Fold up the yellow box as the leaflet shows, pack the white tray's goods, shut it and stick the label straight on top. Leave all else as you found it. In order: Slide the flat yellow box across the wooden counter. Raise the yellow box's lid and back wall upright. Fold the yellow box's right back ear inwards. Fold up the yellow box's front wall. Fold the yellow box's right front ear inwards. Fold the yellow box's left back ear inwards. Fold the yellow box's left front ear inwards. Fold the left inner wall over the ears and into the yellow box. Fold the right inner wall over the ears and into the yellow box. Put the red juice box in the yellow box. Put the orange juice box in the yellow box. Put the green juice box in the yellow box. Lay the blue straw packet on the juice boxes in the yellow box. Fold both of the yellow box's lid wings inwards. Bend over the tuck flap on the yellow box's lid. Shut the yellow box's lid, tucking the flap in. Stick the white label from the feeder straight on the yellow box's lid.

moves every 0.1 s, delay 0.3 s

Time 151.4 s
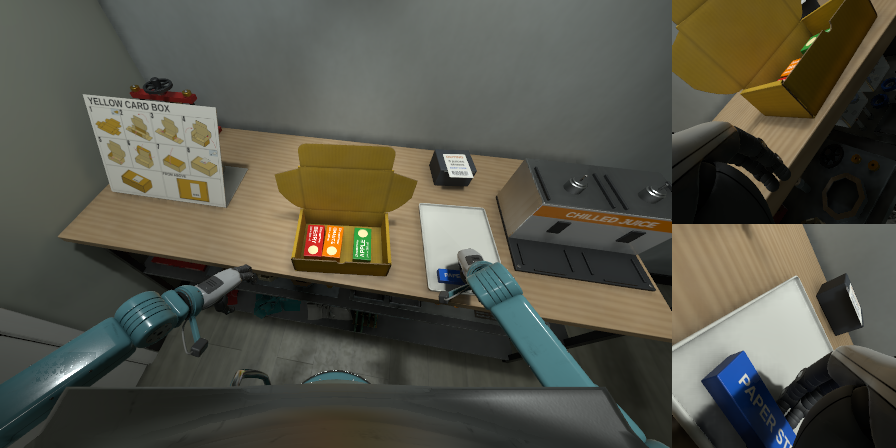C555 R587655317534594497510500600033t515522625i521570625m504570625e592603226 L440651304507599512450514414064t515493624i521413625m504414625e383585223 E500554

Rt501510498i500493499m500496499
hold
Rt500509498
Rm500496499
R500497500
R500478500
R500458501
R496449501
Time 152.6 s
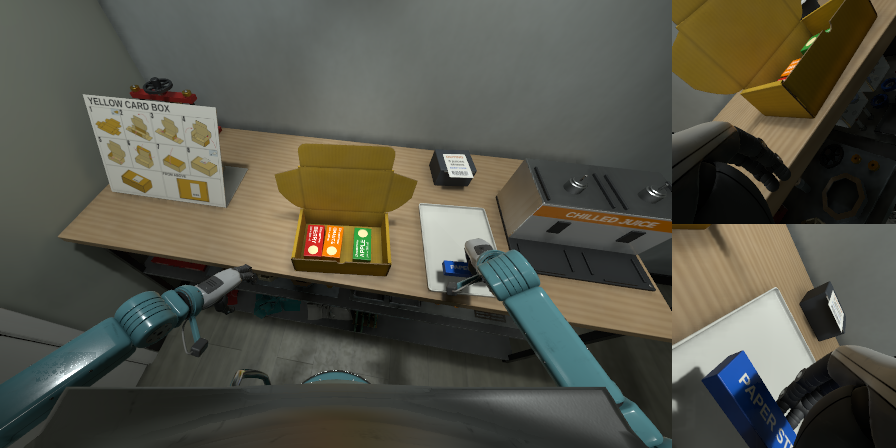C554 R586641317534594497510499600030t515524624i521569625m504569625e595602227 L440651304507599512450514414064t515493624i521413625m504414625e383585223 E500554

R449498514500492500500
R449500514500491500500
R449500514500491500500
R449499514500492500500
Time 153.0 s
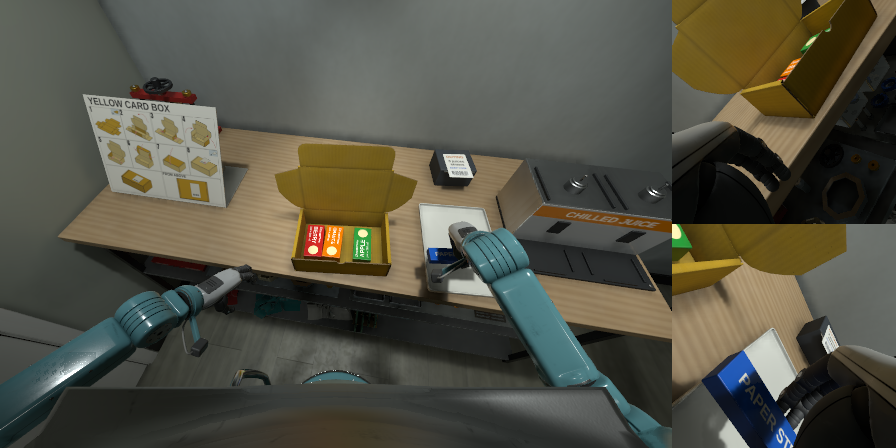C555 R571631322534594500501500600030t515524624i521569625m504569625e589605237 L440651304507599512450514414064t515493624i521413625m504414625e383585223 E500554

R449499514500492500500
R449499514500491501500e479497527
R448499514500491501500e490491534
R449500514500492501500e493486539
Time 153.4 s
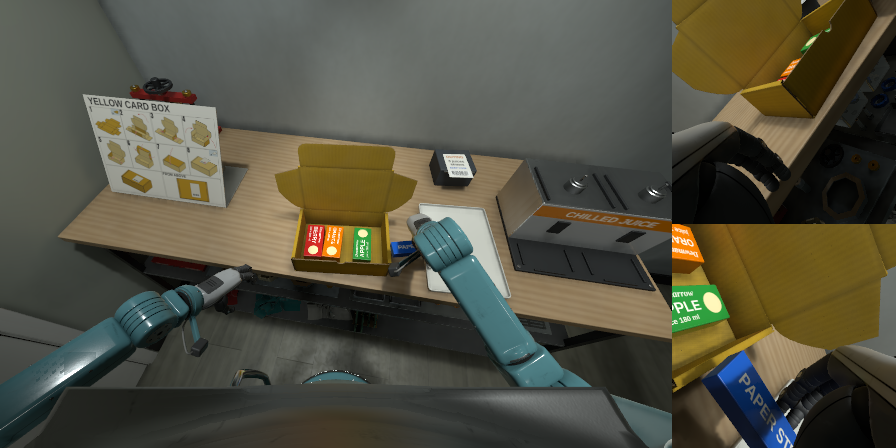C555 R549631328535594504489500599030t515524624i521569625m504569625e577607246 L440651304507599512450514414064t515493624i521413625m504414625e383585223 E500554

R450500513500492500500e486487535
R450500513500491500500e476490526
R451503513500491501500e470492518
R462518510500494501500e476496508
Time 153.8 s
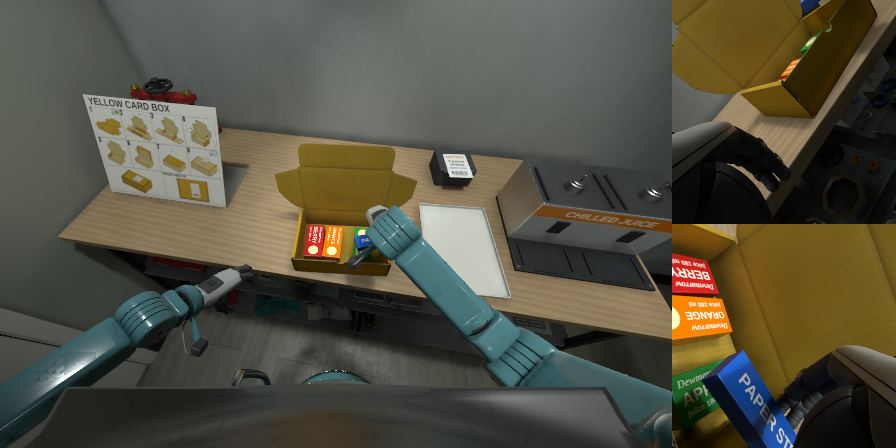C555 R527631334534594508477500597030t515524624i521569625m504569625e569604260 L440651304507599512450514414064t515493624i521413625m504414625e383585223 E500554

R477532506500496501500
R490530503
R497521501
R500516500
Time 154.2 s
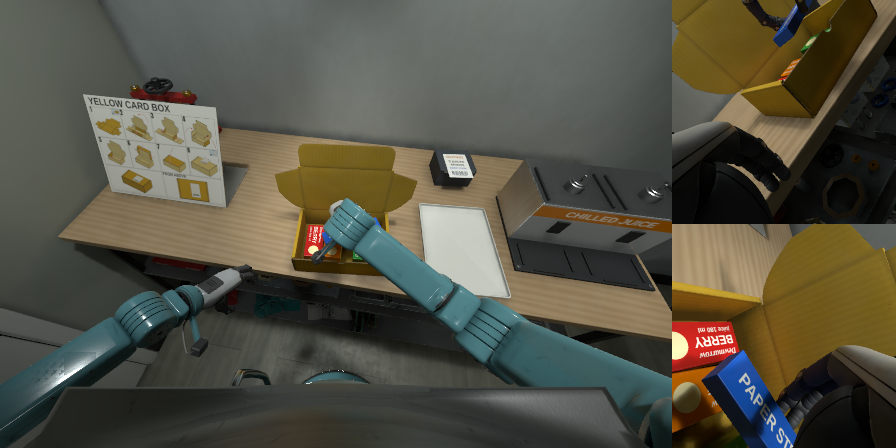C555 R508634339533594511466501594030t515524624i521569625m504569625e559601269 L440652304507599512450514414064t515493624i521413625m504414625e383585223 E500554

R500514499
R501509499
R500503500
hold
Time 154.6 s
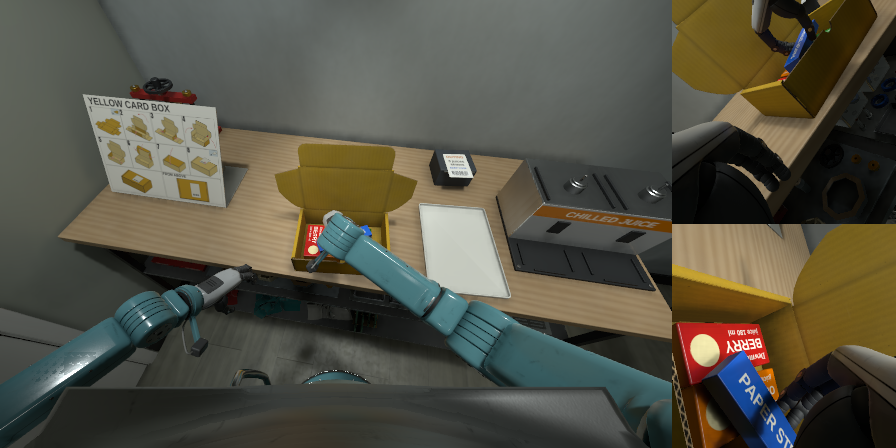C555 R505644340532594512464500593030t515524624i521569625m504569625e556601268 L440651304507599512450514414064t515493624i521413625m504414625e383585223 E500554

hold
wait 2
Rt500505499i500497499m500498499
Rt499500500i500499500m500499500
Rt500499500i500501500m500501500
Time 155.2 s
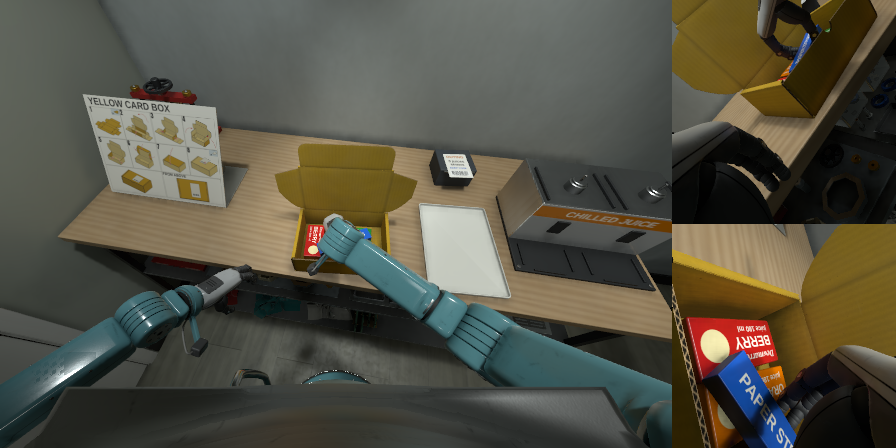C555 R505646340532594512464500593030t515524624i521569625m504569625e556602267 L440651304507599512450514414064t515493624i521413625m504414625e383585223 E500554

Rt500499500i500502500m500502500
Rt500498500i500503500m500503500
Rt500498500i500503500m500503500
Rt500497500i500503500m500503500
Ri500503500m500503500
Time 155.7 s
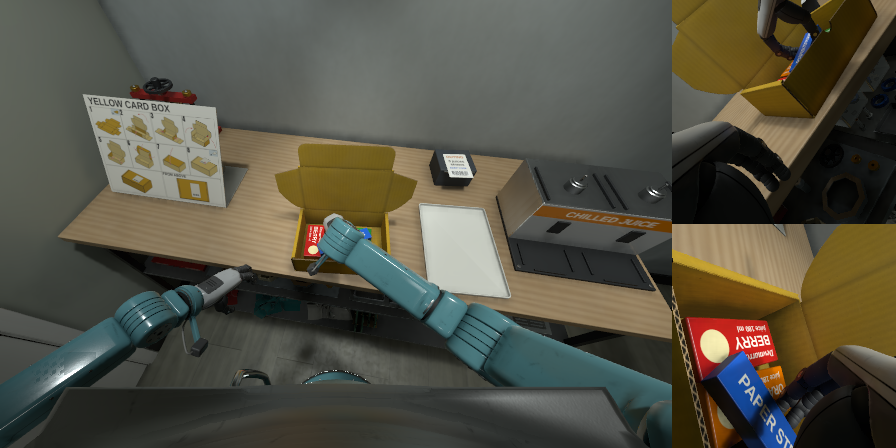C555 R505646340532594512464500593034t515522624i521571625m504571625e556602267 L440651304507599512450514414064t515493624i521413625m504414625e383585223 E500554

hold
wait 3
R501478500500499500500t500494500i500505500m500505500 L510487513502513503500t500506500i500495500m500494500
R502458500500497500500t500489500i500510500m500510500 L519474525504525507500t500508500i500493500m500492500
R508454502499488499500t500484500i500515500m500515500 L520468531505530509500
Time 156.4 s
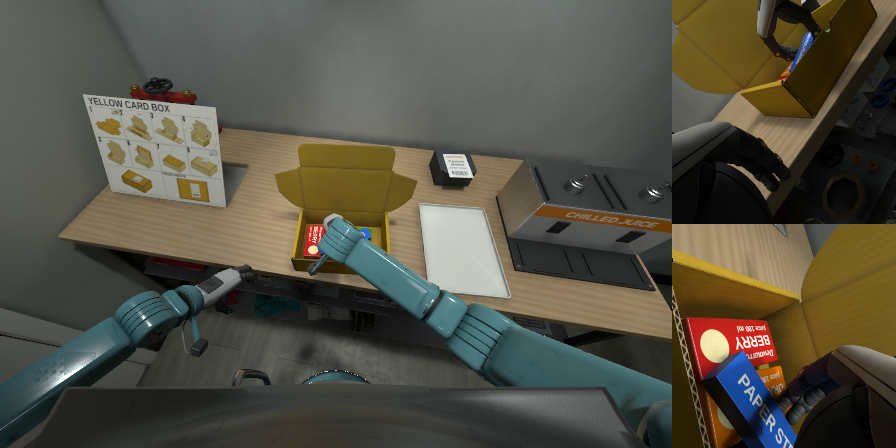C555 R505646340532594512464500593041t515519624i521575626m504576625e556602267 L440651304507599512450514414064t515493624i521413625m504414625e383585223 E500554

R516462503498478497500t500486500i500514500m500514500 L520469530505531509500
R521470503498471496500 L521468530505531508500
R522478502498469496500e543485513 L521468530505531508500
R522482503498469497500 L522469530505530508500
